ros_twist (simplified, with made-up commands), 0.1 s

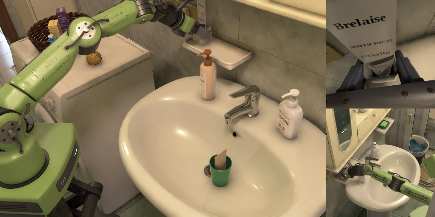R 515 541 1011, 64 46 -62, 59 -81 0, 56. Camera 545 -532 1561, -15 75 -64, 99 11 -10

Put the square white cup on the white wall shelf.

twist: {linear: {x: 0.000, y: -0.001, z: -0.017}, angular: {x: 0.00, y: 0.00, z: 0.00}}
gripper: {position: 0.053}
